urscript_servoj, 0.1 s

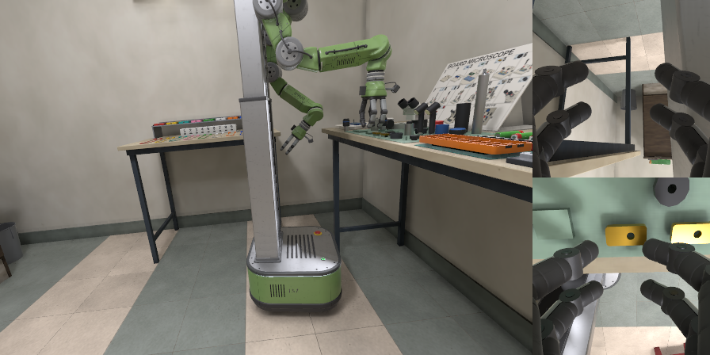R joints -2 -39 48 85 140 120 -138, 329 -185 868, -5 1 -100, 15 -99 -2, 32, tips 18 -24 147, 18 24 147, -18 24 147, -18 -24 147. L joints -9 -46 27 70 144 115 -126, -11 203 733, -67 7 -74, -10 -99 0, 49, tips 18 33 147, 18 -33 146, -18 -33 146, -18 33 146. Torso joints 839. Base. Camera 36 -1170 943, -12 96 -26, 99 10 -8
servoj([-0.0359, -0.6819, 0.8427, 1.4778, 2.4442, 2.0900, -2.4006]) # right
rq_move(190) # right
set_thumb([0.018, -0.024, 0.147]) # right
set_index([0.018, 0.024, 0.147]) # right
set_middle([-0.018, 0.024, 0.147]) # right
set_ring([-0.018, -0.024, 0.147]) # right
servoj([-0.1577, -0.8023, 0.4786, 1.2275, 2.5105, 2.0063, -2.1926]) # left
rq_move(155) # left
set_thumb([0.018, 0.033, 0.147]) # left
set_index([0.018, -0.033, 0.146]) # left
set_middle([-0.018, -0.033, 0.146]) # left
set_ring([-0.018, 0.033, 0.146]) # left
set_torso([0.839])
set_base([0.000, 0.000, 0.0000])

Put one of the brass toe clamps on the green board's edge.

servoj([-0.0350, -0.6856, 0.8413, 1.4797, 2.4393, 2.0817, -2.4088]) # right
rq_move(154) # left
set_index([0.018, -0.034, 0.147]) # left
set_middle([-0.018, -0.034, 0.147]) # left
set_ring([-0.018, 0.032, 0.147]) # left
